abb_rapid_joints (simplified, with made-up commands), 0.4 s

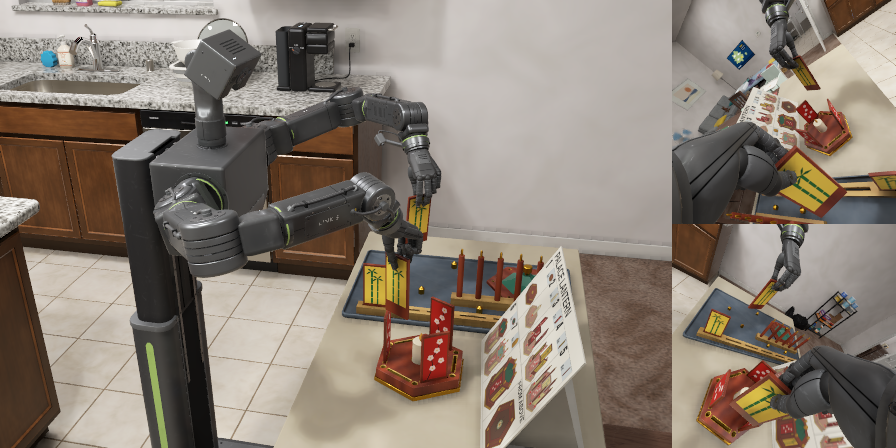R joints 118 58 -108 109 113 -55 -13, 493 -165 303, 0 0 -100, 50 86 0, 2, tips 13 32 105, 18 46 105, 3 46 105, -8 34 56, -18 33 50. L joints 102 57 -88 110 105 -60 -8, 494 143 303, 2 -3 -100, -50 87 -3, 2, tips 13 -33 104, 19 -48 106, 3 -46 106, -8 -34 56, -18 -33 50. Torso joints 769. Base. Camera 676 -1398 979, -22 88 -43, 97 23 -2
T_ROB_R: MoveAbsJ [117.9,57.9,-107.9,109.1,113.3,-54.7,-13.2], v10, fine, tool0;
T_ROB_R: g_MoveTo 1.6;
T_ROB_R: Set_thumb [12.6,31.6,105.0];
T_ROB_R: Set_index [18.0,46.1,105.5];
T_ROB_R: Set_middle [2.7,45.6,105.2];
T_ROB_R: Set_ring [-8.2,33.8,56.0];
T_ROB_R: Set_little [-18.0,32.7,49.7];
T_ROB_L: MoveAbsJ [101.9,57.3,-88.5,109.9,104.8,-59.9,-7.6], v10, fine, tool0;
T_ROB_L: g_MoveTo 1.6;
T_ROB_L: Set_thumb [12.5,-32.7,104.1];
T_ROB_L: Set_index [18.7,-47.7,105.7];
T_ROB_L: Set_middle [3.0,-46.2,106.3];
T_ROB_L: Set_ring [-8.3,-33.7,55.8];
T_ROB_L: Set_little [-18.0,-32.9,49.8];
Set_torso [768.6];
Set_base [0.0,0.0,0.0];

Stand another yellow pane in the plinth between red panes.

T_ROB_R: MoveAbsJ [116.5,58.1,-108.4,109.4,112.2,-53.3,-13.5], v20, fine, tool0;
T_ROB_R: g_MoveTo 0.4;
T_ROB_R: Set_thumb [12.0,42.7,101.3];
T_ROB_R: Set_index [17.6,41.1,103.7];
T_ROB_R: Set_middle [3.3,40.4,102.7];
T_ROB_R: Set_ring [-8.2,33.8,56.1];
T_ROB_R: Set_little [-18.0,32.9,50.2];
T_ROB_L: MoveAbsJ [101.9,57.2,-88.5,109.8,104.8,-59.9,-7.6], v10, fine, tool0;
T_ROB_L: g_MoveTo 0.0;
T_ROB_L: Set_thumb [13.9,-43.6,100.3];
T_ROB_L: Set_index [18.1,-43.0,104.2];
T_ROB_L: Set_middle [3.4,-41.3,104.2];
T_ROB_L: Set_little [-17.8,-32.9,49.7];
Set_base [-0.1,-0.4,0.0];
